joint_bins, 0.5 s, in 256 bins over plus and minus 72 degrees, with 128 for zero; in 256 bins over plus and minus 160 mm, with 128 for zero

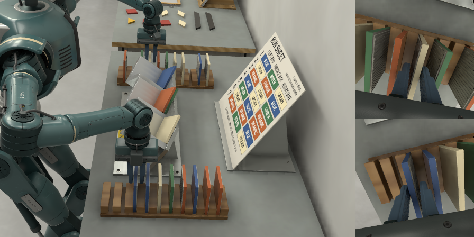R joints 110 82 -118 120 -92 81 -52, 358 -366 94, 1 0 -100, 100 1 1, 18. L joints 104 78 -112 113 90 -81 125, 389 376 95, 0 0 -100, -100 -1 0, 18. Torso joints 380. Base. Camera 376 -1442 982, 6 84 -54, 100 -3 7

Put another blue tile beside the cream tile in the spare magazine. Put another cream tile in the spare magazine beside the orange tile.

128 128 128 128 128 128 128 1 128 128 128 128 128 128 128 0 128 128 128 128
